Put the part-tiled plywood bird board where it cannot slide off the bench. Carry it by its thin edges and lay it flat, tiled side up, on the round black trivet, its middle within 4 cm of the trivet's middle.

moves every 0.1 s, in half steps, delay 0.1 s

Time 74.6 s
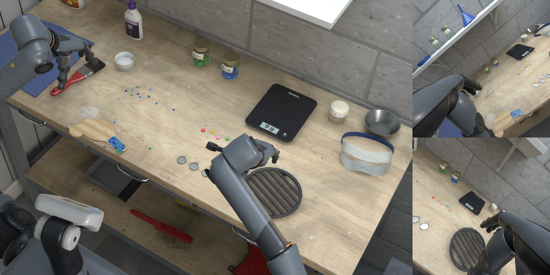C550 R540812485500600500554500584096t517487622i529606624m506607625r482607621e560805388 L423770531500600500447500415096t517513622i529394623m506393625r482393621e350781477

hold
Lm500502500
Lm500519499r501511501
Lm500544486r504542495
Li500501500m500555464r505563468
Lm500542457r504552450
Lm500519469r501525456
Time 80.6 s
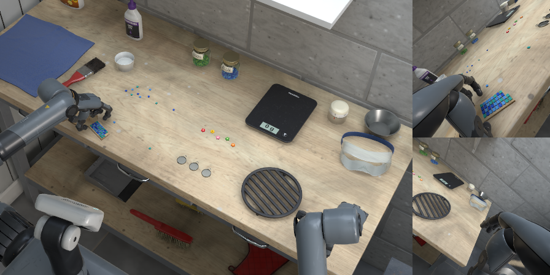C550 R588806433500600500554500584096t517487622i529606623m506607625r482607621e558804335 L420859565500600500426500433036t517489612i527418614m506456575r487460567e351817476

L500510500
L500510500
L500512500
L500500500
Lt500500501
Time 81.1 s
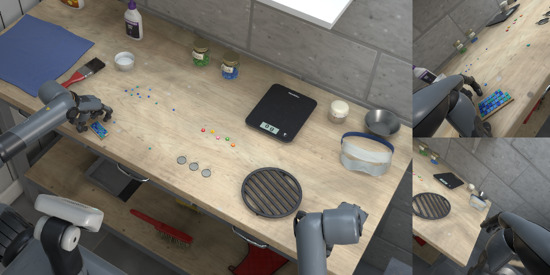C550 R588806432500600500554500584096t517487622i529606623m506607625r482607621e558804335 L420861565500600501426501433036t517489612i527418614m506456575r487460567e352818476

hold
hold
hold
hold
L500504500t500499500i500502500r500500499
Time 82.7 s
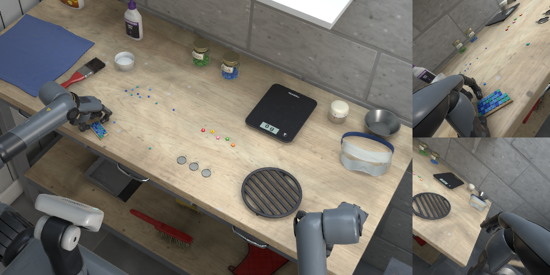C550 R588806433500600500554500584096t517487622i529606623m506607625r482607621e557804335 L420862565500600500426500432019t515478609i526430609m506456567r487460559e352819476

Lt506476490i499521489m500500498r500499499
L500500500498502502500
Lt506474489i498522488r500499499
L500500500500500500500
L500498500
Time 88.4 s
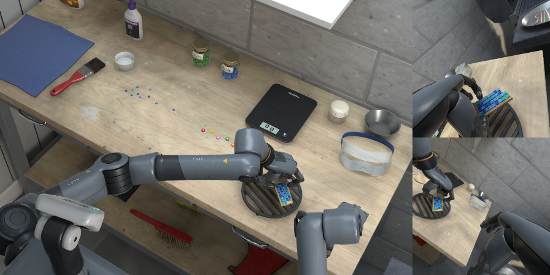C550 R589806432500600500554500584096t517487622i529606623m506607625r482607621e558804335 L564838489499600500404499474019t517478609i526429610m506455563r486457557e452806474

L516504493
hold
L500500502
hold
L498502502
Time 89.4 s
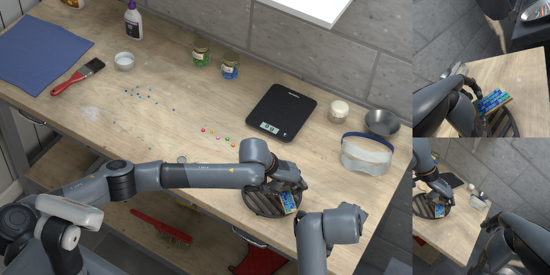C550 R588806433500600500554500584096t517487622i529606623m506607625r482607621e557804335 L565847489500600500404500473019t517478609i526429610m506455563r486457557e453809472

L500540502
L500532500
L500524498
L500518498
L498512500
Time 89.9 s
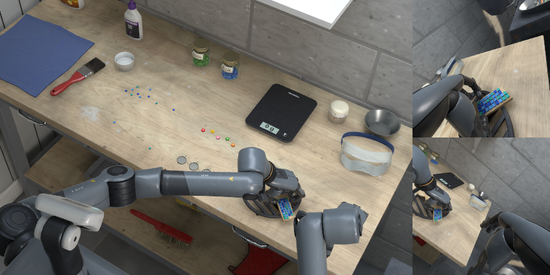C550 R588806433500600500554500584096t517487622i529606623m506607625r482607621e557804335 L565856490500600500404500474019t517478609i526429610m506455563r486457557e453814470

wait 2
L500498500
hold
Lt505480492i499519491
Lt501493498i499507498
Lt500501500i500499500
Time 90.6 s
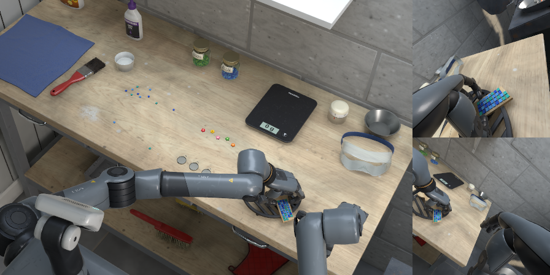C550 R588806433500600500554500584096t517487622i529606623m506607625r482607621e557804335 L565858490500600500404500474019t518478609i526429610m506455563r486457557e453815470

hold
Lt500503500i500497500
Lt500504500i500495500m500501502r500501501
Lt500509502i501492501m500501505r500501505
Lt500507501m500500506
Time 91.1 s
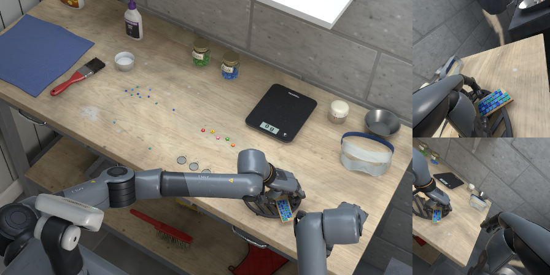C550 R588806433500600500554500584096t517487622i529606623m506607625r482607621e557804335 L565857490500600500404500474026t517483609i527424610m506456565r487458558e453814470

Lm500500506r500501505
Lm500500506r500501505
Lt500502502i500497503m500501505r500501504
L500494500t500502503r500501503
L500484500m500500502r500501502
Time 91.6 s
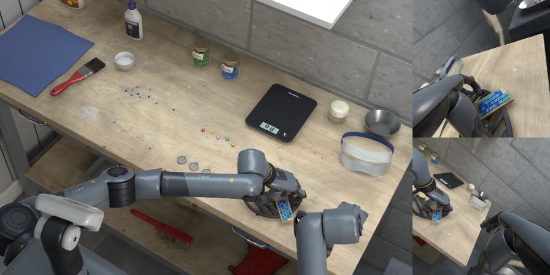C550 R588806433500600500554500584096t517487622i529606623m506607625r482607621e557804335 L565857490500600500404500473035t517489612i527418613m506456574r487459565e453814470

L498468500i500500501
L496452499e497476514
L489428494
L478412488
L459412478
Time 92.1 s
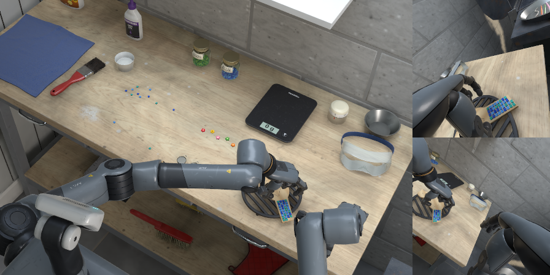C550 R589806433500600500554500584096t517487622i529606623m506607625r482607621e557804335 L563841488500600500404500474035t517489613i527418614m506456575r487460567e451809475

L446422473
L442440473
L446458473500500502500
L459472478
L470482484
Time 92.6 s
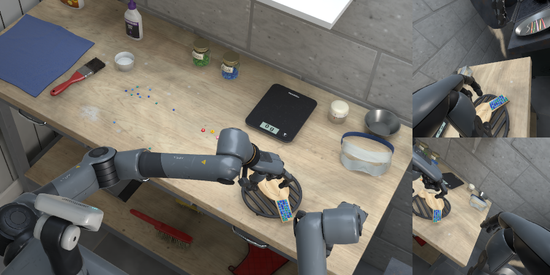C550 R588806433500600500554500584096t517487622i529606623m506607625r482607621e557804335 L549826482500600501404501473035t517489613i527418614m506456575r487460567e441809483

L485490491
hold
L500500500
hold
hold
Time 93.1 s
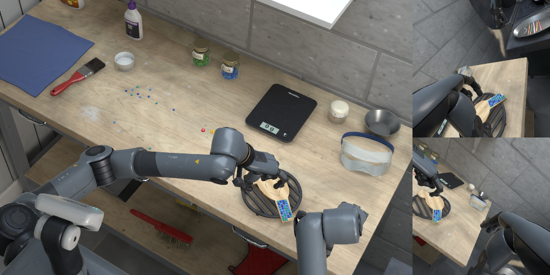C550 R588806433500600500554500584096t517487622i529606623m506607625r482607621e557804335 L547825480500600500404500474035t517489613i527418614m506456575r487460567e440809484

hold
hold
hold
hold
hold
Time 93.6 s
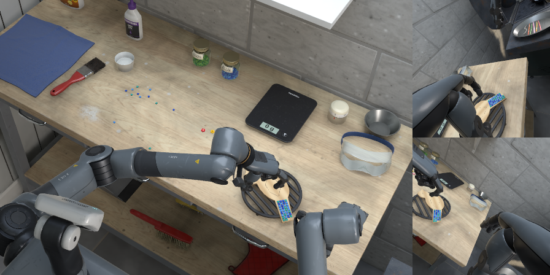C550 R588806433500600500554500584096t517487622i529606623m506607625r482607621e557804335 L547825480500600500404500474035t517489613i527418614m506456575r487460567e440809484

hold
hold
hold
hold
hold
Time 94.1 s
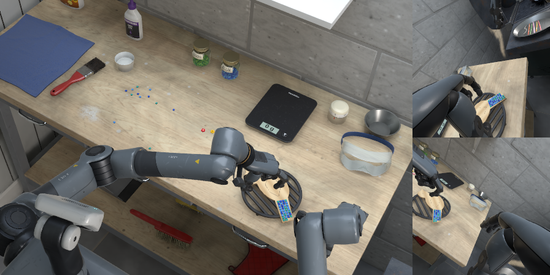C550 R588806433500600500554500584096t517487622i529606623m506607625r482607621e557804335 L547825480500600500404500474035t517489613i527418614m506456575r487460567e440809484

done
